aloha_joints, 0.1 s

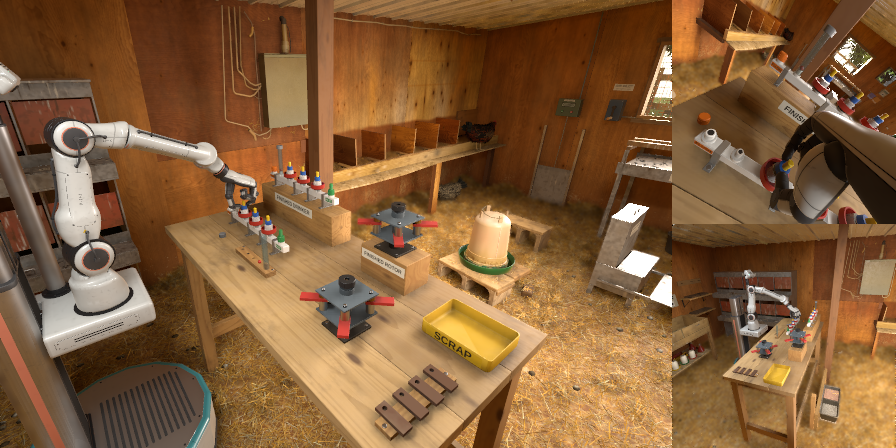R joints -12 0 113 -22 33 12, 630 113 966, 4 0 -100, 100 2 4, 10, tips 23 44 155, 26 86 157, 9 64 89, -14 61 79, -31 59 72. Torso joints 402. Base. Camera 77 -1236 1522, 56 72 -41, 79 -61 0
[-0.204, 0.006, 1.966, -0.387, 0.578, 0.204, 0.07, 0.023, 0.044, 0.155, 0.026, 0.086, 0.157, 0.009, 0.064, 0.089, -0.014, 0.061, 0.079, -0.031, 0.059, 0.072, 0.402, 0.000, 0.000, 0.000]

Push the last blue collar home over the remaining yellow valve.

[-0.203, 0.007, 1.967, -0.386, 0.576, 0.204, 0.13, 0.023, 0.039, 0.154, 0.025, 0.093, 0.156, 0.009, 0.063, 0.094, -0.014, 0.060, 0.081, -0.031, 0.058, 0.075, 0.402, 0.000, 0.000, 0.000]
